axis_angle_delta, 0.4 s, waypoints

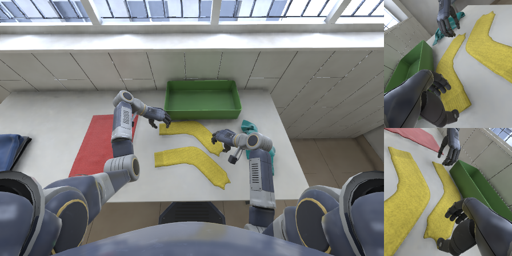R 405 -138 829, 5 5 -100, 71 70 7, 47, tips 15 16 124, 21 77 125, 4 78 126, -13 78 122, -28 80 109. L 524 168 828, 0 -8 -100, -8 99 -8, 47, tips 15 -16 124, 21 -78 125, 4 -78 125, -13 -78 122, -28 -80 109. Base. Head 0 58. Camera 102 0 1485, 53 0 -85, 0 -100 0

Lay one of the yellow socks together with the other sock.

right position: -0.1 0.0 -3.6; rotation: 0.76 -0.65 0.03 1.5; gripper: 4.7; thumb: 0.0 0.0 0.0; index: 0.0 0.0 0.0; little: 0.0 0.0 0.0
left position: 0.0 -0.1 -3.5; rotation: -0.95 -0.30 -0.01 1.1; gripper: 4.7; thumb: 0.0 0.0 0.0; index: 0.0 0.1 0.0; middle: 0.0 0.1 0.0; ring: 0.0 0.0 0.0; little: 0.0 0.0 0.0
base: 0.0 0.0 0.0
